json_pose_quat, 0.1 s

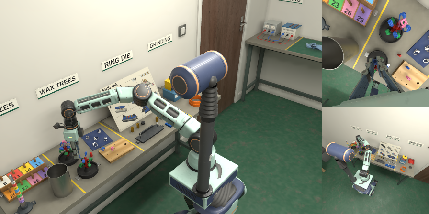R 538 393 127, 4 4 -100, 72 -69 0, 11. Base. Camera -562 857 1135, 59 -59 -55, -72 -69 -3
{"arm": {"position": [0.538, 0.393, 0.127], "rotation": [0.011, -0.920, -0.391, -0.025], "gripper": 0.011}, "base": [0.000, 0.000, 0.000]}

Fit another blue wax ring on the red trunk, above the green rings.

{"arm": {"position": [0.535, 0.390, 0.122], "rotation": [0.012, -0.920, -0.391, -0.026], "gripper": 0.010}}
